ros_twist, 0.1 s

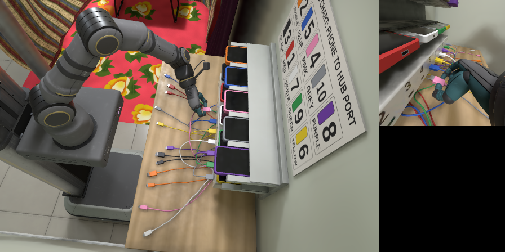R 506 142 74, 61 -5 -79, -8 -100 1, 6, tips 15 25 90, 15 50 92, 5 37 53. Base. Camera 459 -325 832, -1 46 -89, 99 10 4

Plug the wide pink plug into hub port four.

twist: {linear: {x: 0.010, y: -0.006, z: -0.008}, angular: {x: 0.00, y: 0.00, z: 0.00}}
gripper: {position: 0.000}
thumb: {thumb_x: 0.000, thumb_y: -0.020, thumb_z: 0.010}
index: {index_x: 0.000, index_y: 0.020, index_z: 0.010}
middle: {middle_x: 0.000, middle_y: 0.000, middle_z: 0.000}
cmd_vel: {linear: {x: 0.000, y: 0.000}, angular: {z: 0.00}}
